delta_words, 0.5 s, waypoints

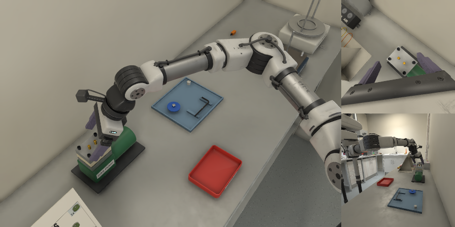R -194 702 514, -52 84 -14, -27 -1 96, 99. Base. Camera 866, 2 75 66, 100 -3 0

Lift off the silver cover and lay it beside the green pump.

R left 6 down 8 away 5 tipaway 1 cw 48 tipleft 11 B500500500
